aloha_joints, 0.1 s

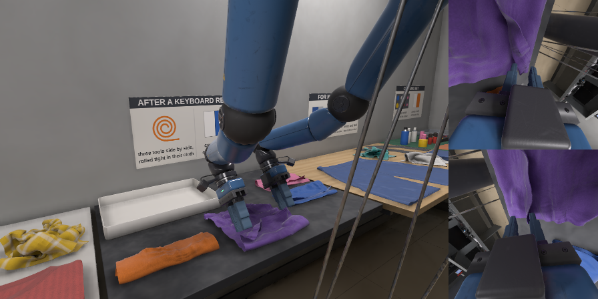R joints -12 22 49 8 -106 -77, 398 -118 51, -58 0 -81, 81 -1 -58, 28. L joints -18 17 56 11 -107 -72, 367 79 52, -58 0 -81, -81 1 58, 27. Torso joints 831. Base. Camera -125 424 388, 84 -50 -20, -52 -85 -4
[-0.318, 0.305, 0.976, 0.192, -1.869, -1.259, 0.28, -0.212, 0.386, 0.848, 0.132, -1.842, -1.348, 0.29, 0.831, 0.000, 0.000, 0.000]

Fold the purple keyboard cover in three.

[-0.326, 0.240, 1.133, 0.171, -1.871, -1.242, 0.28, -0.218, 0.316, 1.024, 0.118, -1.856, -1.334, 0.29, 0.831, 0.000, 0.000, 0.000]
